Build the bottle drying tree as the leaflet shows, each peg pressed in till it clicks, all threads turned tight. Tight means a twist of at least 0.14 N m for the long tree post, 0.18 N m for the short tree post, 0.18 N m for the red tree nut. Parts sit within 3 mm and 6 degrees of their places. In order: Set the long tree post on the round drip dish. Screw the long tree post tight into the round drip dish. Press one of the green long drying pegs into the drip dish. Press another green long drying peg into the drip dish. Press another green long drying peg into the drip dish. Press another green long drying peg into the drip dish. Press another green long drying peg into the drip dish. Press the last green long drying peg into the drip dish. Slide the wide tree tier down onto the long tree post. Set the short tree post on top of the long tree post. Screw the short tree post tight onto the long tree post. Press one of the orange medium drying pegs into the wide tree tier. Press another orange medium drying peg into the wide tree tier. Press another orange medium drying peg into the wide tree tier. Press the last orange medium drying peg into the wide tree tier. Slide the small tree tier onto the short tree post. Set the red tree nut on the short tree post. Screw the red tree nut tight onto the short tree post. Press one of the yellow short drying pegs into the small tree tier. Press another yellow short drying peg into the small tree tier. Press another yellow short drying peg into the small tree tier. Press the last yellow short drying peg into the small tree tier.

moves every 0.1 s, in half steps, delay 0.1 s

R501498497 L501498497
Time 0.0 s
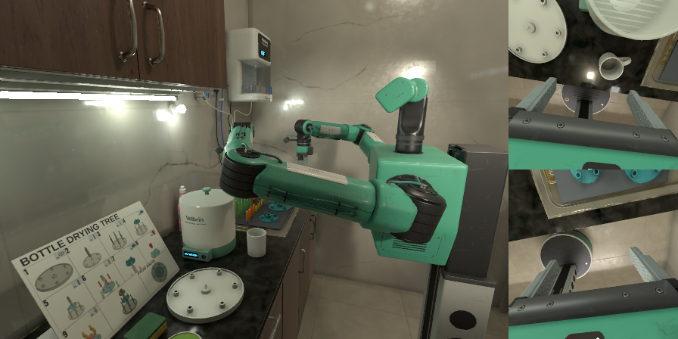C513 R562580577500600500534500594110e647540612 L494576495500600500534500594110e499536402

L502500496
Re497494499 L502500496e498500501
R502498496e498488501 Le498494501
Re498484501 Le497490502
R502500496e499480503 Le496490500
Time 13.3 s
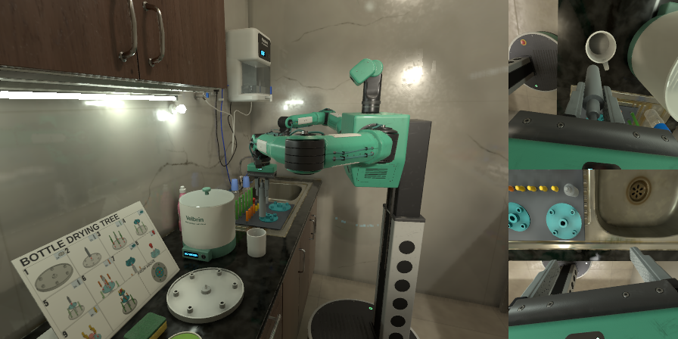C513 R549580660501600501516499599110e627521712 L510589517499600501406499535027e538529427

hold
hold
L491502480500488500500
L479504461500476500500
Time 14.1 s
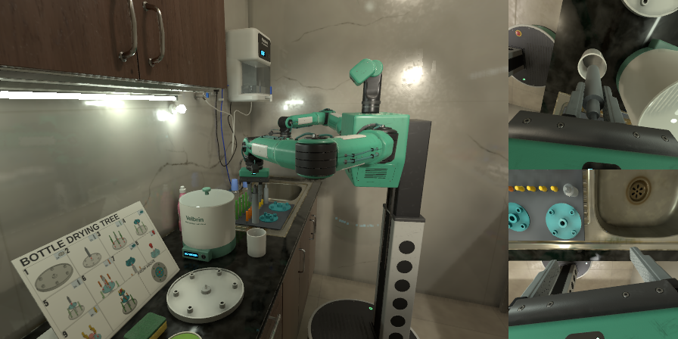C513 R550580660500600500516499599110e627521712 L500591500499600501401499510027e546532418

L437512393500470500500
L437514393500470500500
L438514392498472501500
L438512392499472503500
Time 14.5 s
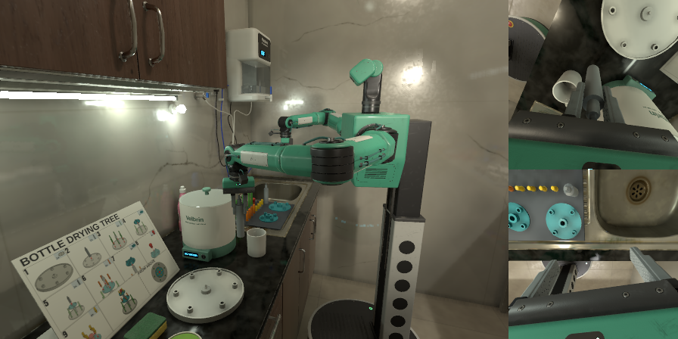C513 R550580660500600500516499599110e627521712 L485594477500600501401500488027e553533412

L438512395498470501500e510500494
L438514395500470500500
L436512396500470500500
L442516402498470501500
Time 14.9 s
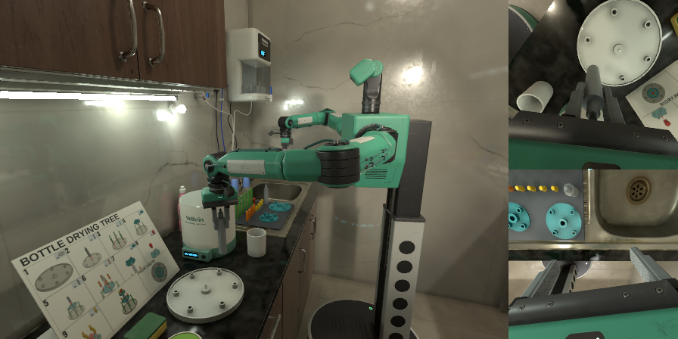C513 R550580660500600501516499599110e627522712 L471598453500600501406501466027e555534410

L456528426498472501500
L472542454498472501500
L489548481498470501500e486510511
L499546498501472502500
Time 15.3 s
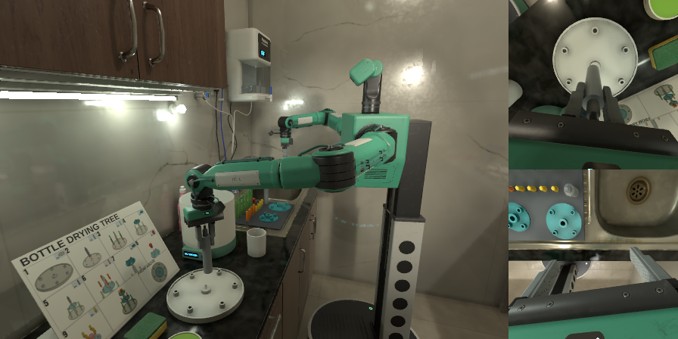C513 R549580660500600501516499599110e627522712 L464606442500600501416500446027e553537412

L503528501501484502500
L503508501500494500500
hold
hold
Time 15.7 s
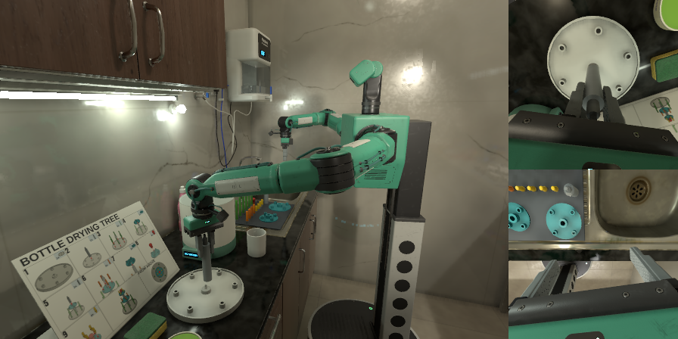C513 R550580660500600501516499599110e627522712 L464610442500600501420500440027e552538413

L503498501
hold
L503498501
L504498502
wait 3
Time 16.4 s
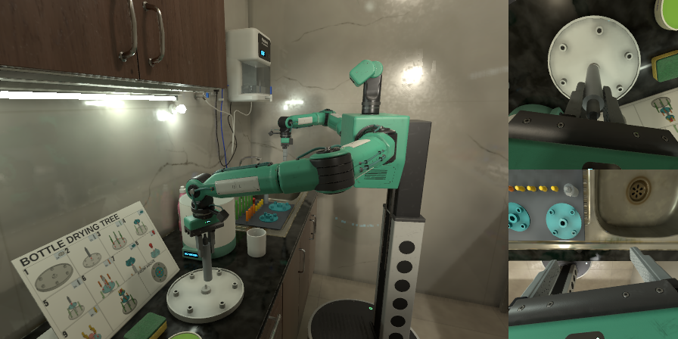C513 R550580660500600501516499599110e627522712 L464610442500600501420500440027e552538413

L498508504
L492520507
L489526509
L491524508
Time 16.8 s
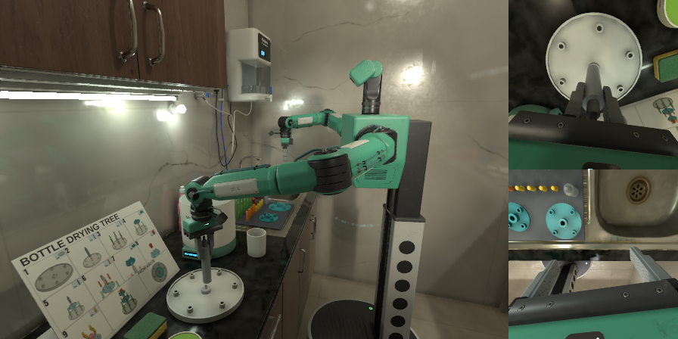C513 R550580660500600501516499599110e627522712 L462614443500600501420501440027e550540414

L496520505
L501516502
L503514501
L503512501
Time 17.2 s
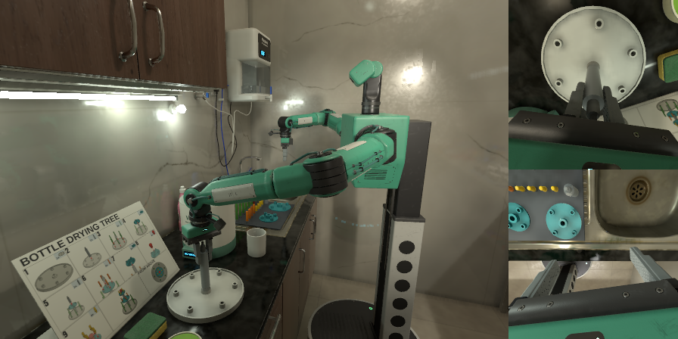C513 R550580660500600501516499599110e627522712 L462619444500600501420500440027e549541416

hold
L502502499
L502502499500500500500
hold
L502502499500508500500
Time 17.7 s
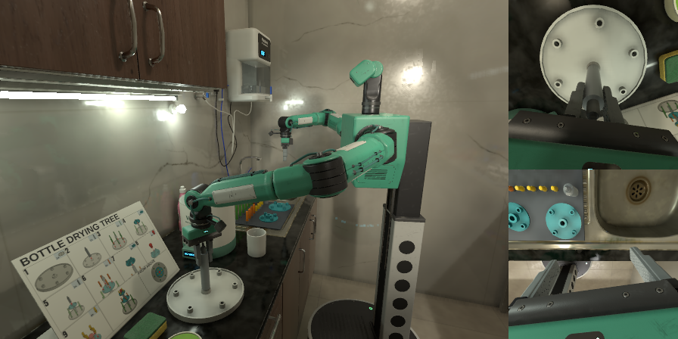C513 R550580660500600500516499599110e627522712 L462619444499600501420500440027e549542416

L502502499500546500500
L501502497501586502500e493500504
L502502499501606502500
L502502499501610502500
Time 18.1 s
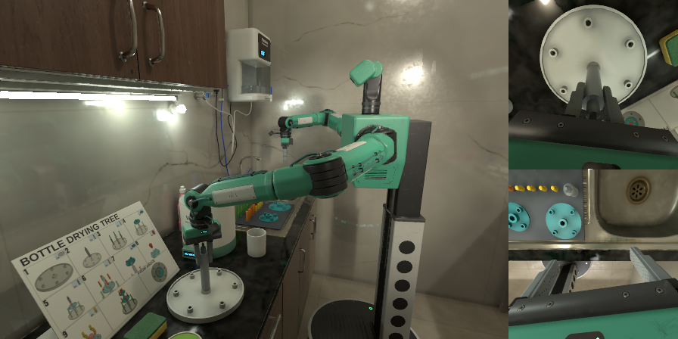C513 R550580660500600500516499599110e627523712 L462619444499600501402500478027e549542416

L502502499501610502500
L502502499501610502500e498498504
L502502499501610502500
L502502499501610502500
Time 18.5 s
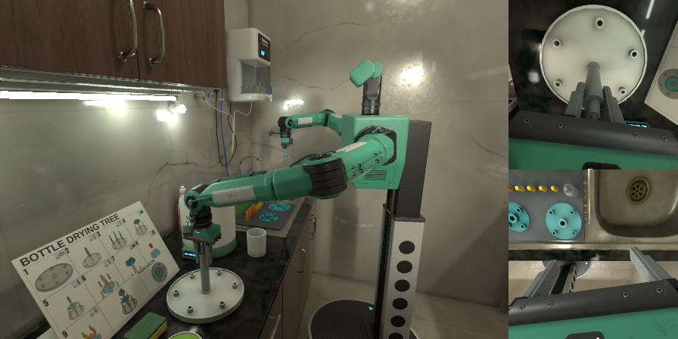C513 R549580660500600501516499599110e627522712 L461619444500600500417499556027e548542416

L502502499501608502500
L502502499501608502500e497500502
L503502498501610502500
L503502498501610502500
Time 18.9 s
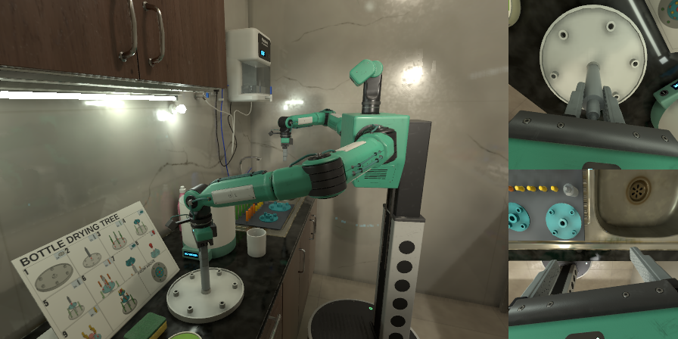C513 R550580660500600500516499599110e627523712 L461619444500600500484500599027e548542416

L503502498503610501500
L503502498503610501500e499500503
L503502498503608501500
L502502496503608501500
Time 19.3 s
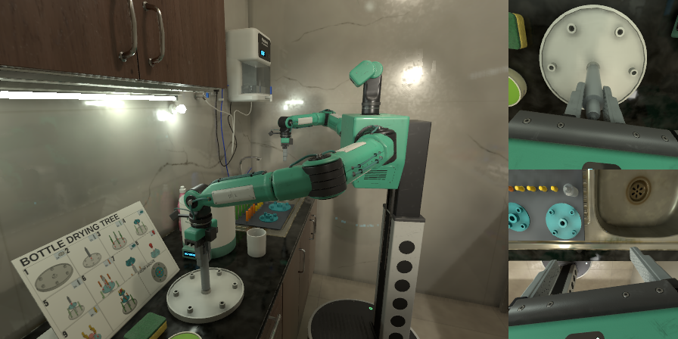C513 R549580660500600500516499599110e627521712 L461619445500600500561500579027e549542416

L502502496503610501500e497500502
L502502496503610501500
L502502496503610501500
L502502496503608501500
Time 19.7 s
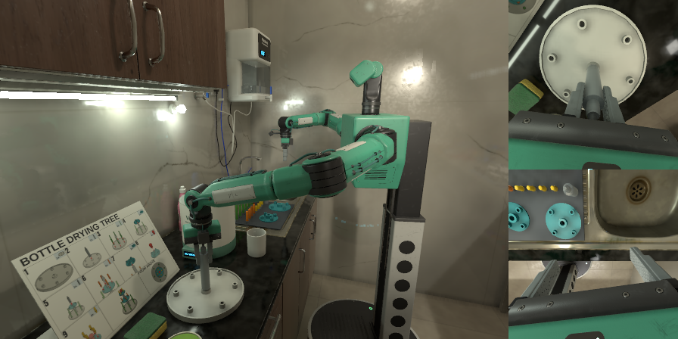C513 R550580661500600500516500599110e627522712 L462620445499600500600501509027e549542416

L502502496503608501500e495502503
L502502496503610501500
L501502495501610502500
L500502496501608502500e499502503
